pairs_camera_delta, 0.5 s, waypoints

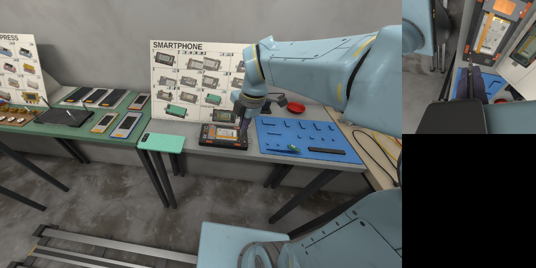R 136 -25 472, 0 70 72, -34 -68 66, 7. Base. Head 8 46. Camera 427, 0 -70 -72

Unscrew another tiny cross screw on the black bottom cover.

position x=-3 y=+2 z=+2 rotation rx=+0.0 ry=+38.0 rz=+39.3 grip=-7 | base forward=+0 left=+0 turn_left=+0.0
